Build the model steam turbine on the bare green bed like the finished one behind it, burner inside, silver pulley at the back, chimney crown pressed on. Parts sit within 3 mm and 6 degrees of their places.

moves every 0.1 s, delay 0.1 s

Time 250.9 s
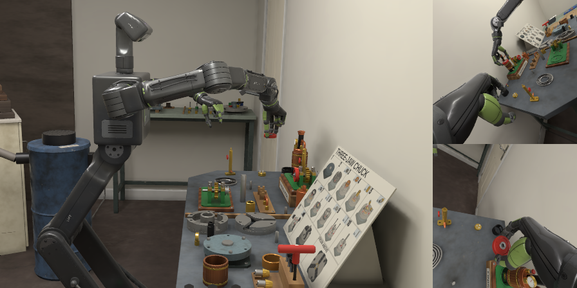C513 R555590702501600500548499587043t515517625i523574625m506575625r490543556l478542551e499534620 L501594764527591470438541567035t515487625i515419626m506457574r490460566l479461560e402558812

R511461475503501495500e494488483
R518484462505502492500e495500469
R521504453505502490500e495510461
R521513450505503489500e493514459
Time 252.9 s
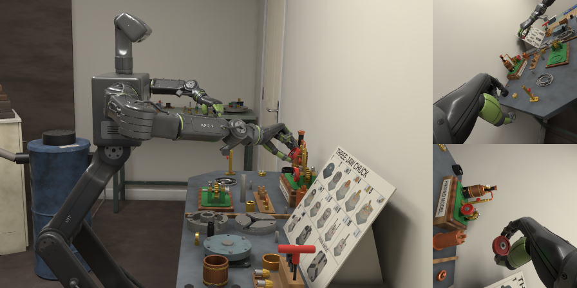C513 R558589605582557499533454582043t516516625i523574625m506574625r490543556l478542551e448559550 L501594763527591470438541567035t515487625i515419626m506457574r490460566l479461560e402559812

R483494485495500493500
R485494490496500494500
R486495492496500495500
R486495492496500495500
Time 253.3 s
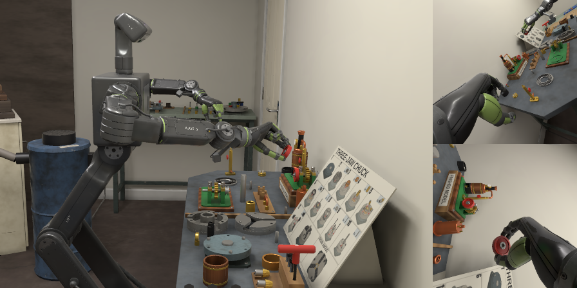C513 R552586598588547495528457586043t516516625i523574625m507574625r490543556l478542551e437561547 L501594764527591470438541567035t515487625i515419626m506457574r490460566l479461560e403559812

R486494491496500494500e484494498
R482493491495500493500e482487498
R474489489492499491500
R468487487490498490500
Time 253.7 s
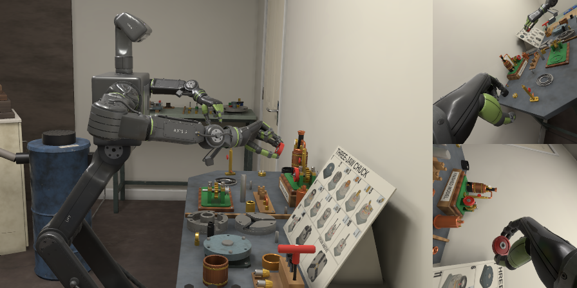C513 R545583594592538492524460589043t516516625i523574625m507574625r490543556l478542551e429558546 L501594764527591470438541567035t515487625i515419626m506457574r490460566l479461560e403558812

R461486488488497489500e476435507
R454482491485496487500e480422515
R445478499480493485500e477415522
R440476509477490484500e474424527
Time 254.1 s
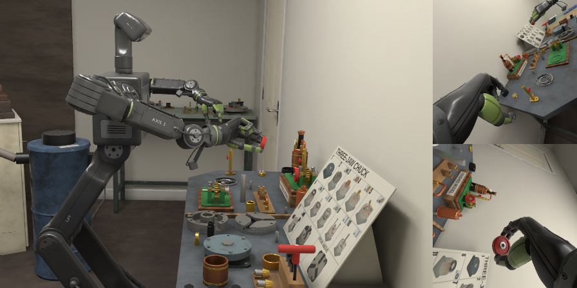C513 R530578588597522491516472595043t516516625i523574625m507574625r490543556l478542551e417542547 L501594763527591470438540567035t515487625i515419626m506457574r490460566l479461560e403558812

R447487516482491488500e477456522
R454505521486493492500e482481513
R462521525490495494500e492499502
R472535527494497497500
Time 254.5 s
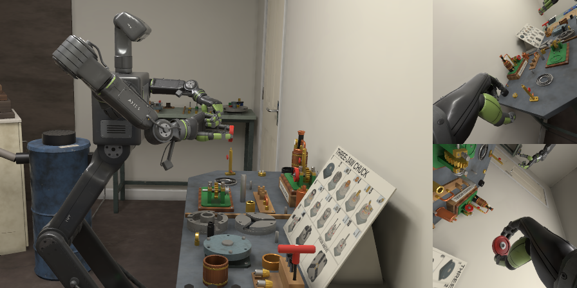C513 R507574596600503499501496600043t516516625i523574625m507574625r490543556l478542551e408519556 L501594764527591470438541567035t515487625i515419626m506457574r490460566l479461560e403558812

R480543528498498499500
R483545528499499500500e522536483
R484546529
R485546528
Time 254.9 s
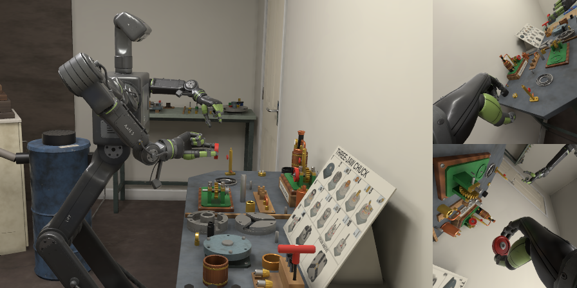C513 R498592607600500501499499600043t516516625i523574625m507574625r490543556l478542551e413530550 L501594764527591470438541567035t515487625i515419626m506457574r490460566l479461560e403558812

R485545528
R485545528
R485544527500499501500
R486541526
